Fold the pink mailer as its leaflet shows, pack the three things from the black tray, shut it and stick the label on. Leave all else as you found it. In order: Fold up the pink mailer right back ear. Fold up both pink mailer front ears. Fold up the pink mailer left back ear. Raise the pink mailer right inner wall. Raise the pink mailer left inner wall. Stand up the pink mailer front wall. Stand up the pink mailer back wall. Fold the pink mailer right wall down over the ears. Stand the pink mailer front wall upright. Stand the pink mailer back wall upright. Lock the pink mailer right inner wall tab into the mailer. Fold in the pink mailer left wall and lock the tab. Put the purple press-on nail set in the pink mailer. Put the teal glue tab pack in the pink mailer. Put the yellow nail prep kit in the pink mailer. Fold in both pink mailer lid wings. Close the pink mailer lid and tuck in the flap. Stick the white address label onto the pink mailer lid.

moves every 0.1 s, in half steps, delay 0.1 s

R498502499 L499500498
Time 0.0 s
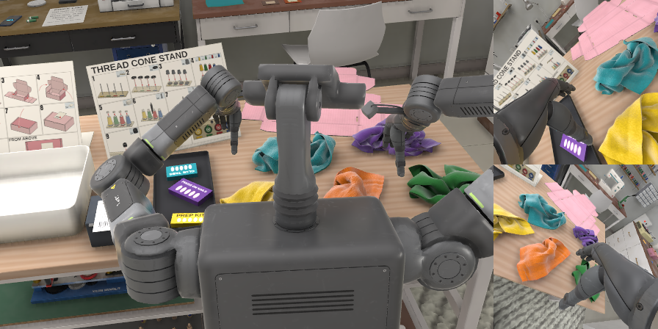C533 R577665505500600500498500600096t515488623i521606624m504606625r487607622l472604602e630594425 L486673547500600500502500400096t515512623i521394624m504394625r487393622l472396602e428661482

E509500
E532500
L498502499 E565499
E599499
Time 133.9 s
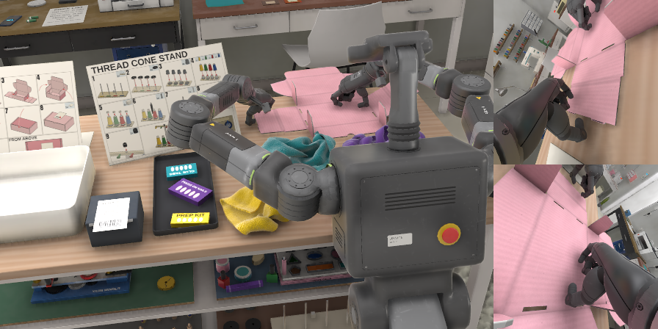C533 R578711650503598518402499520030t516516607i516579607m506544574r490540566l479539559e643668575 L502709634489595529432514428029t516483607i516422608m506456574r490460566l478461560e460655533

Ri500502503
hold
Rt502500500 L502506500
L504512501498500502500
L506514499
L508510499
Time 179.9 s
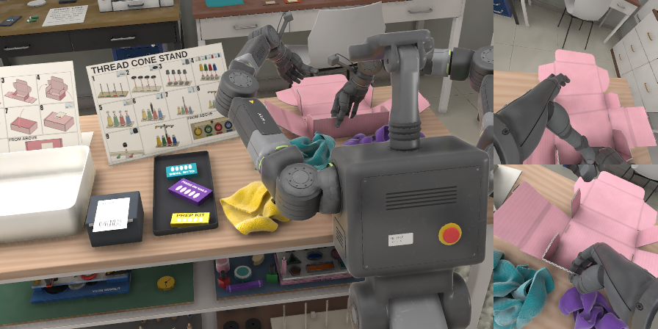C533 R560699603472586457485541590000t517540622i523552623m504557623r488557621l473558609e651647569 L545678644580557484516454413096t515532610i521373609m504372610r487374608l471380589e489648553

L503558509i500506504m500505504
L502556500t500498501i500504503m500504503e496518501
Re496500501 L501546492t500498501
L501532484t500496502i500503501m500502500
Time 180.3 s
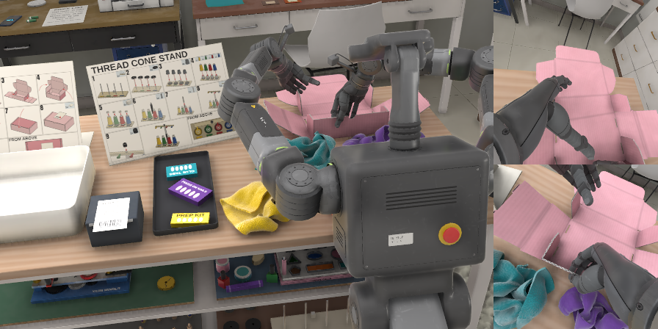C533 R560699603472586457485541590000t518540622i523552623m504557623r488557621l473558609e651647570 L546689646580557485516454412096t515528614i521379614m504378615r488379612l472384594e490653555

L502518476t500486507i500509504m500505502
L503508472t500499500i500501500m500500501
L502498474t500494503i500503502m500502501
L504490478t500507496i500495498m500498499
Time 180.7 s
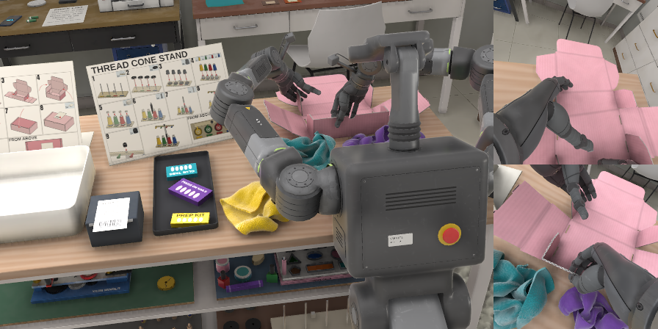C533 R560699603472586457485541590000t518540622i523552623m504557623r488557621l473558609e651646569 L546693642580557485516455412096t515519618i521385617m504382617r488379612l472384594e485653553

L505486483
L505484483500502500500r499504502
L503484480m500499500r499505503
L503484480r499506504
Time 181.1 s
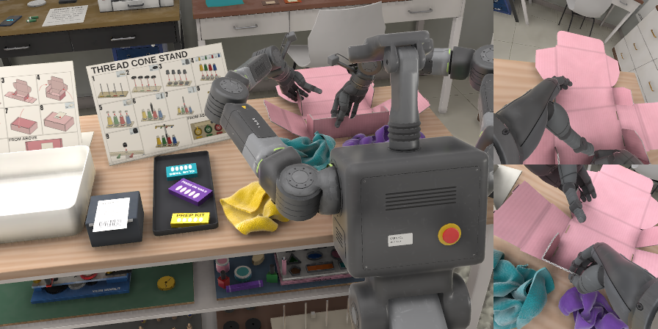C533 R560699603472586457485541590000t518540622i523552622m504557623r488557621l473558609e651646569 L547690639580558485516455412096t515525615i521381616m504380616r488375610l472384594e482650551

L504484478498502500500
L504486478r498508505
L503490480r498509505
Le502488498
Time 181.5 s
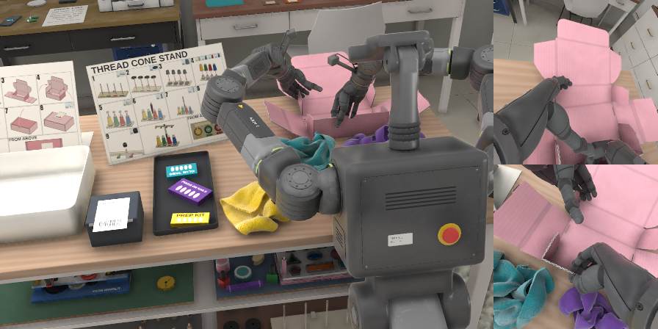C533 R560699603472586457485541590000t518540622i523552622m504557623r488557621l473558609e651646569 L547687636580558484514456412096t515526615i521381615m504380616r489375610l472384593e480648549

L503502492r497509505
Lr497510505
hold
hold
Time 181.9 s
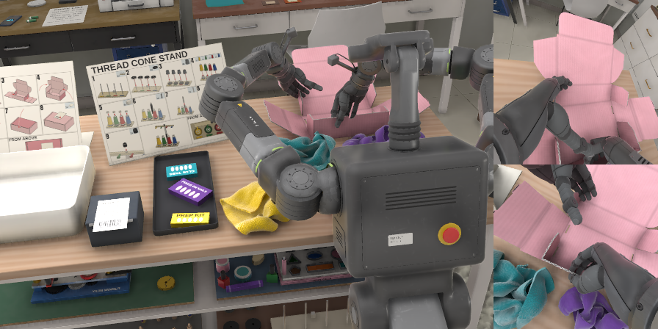C533 R560699603472586457485541590000t518540622i523552622m504557623r488557621l473558609e651646569 L547686635580558484514456411096t515526615i521381615m504380616r489377612l472384593e480647548

L505500481502500500500r497509504
L508498467508502501500
L509498457512502502500r496508504l500499499
L507502457514502502500
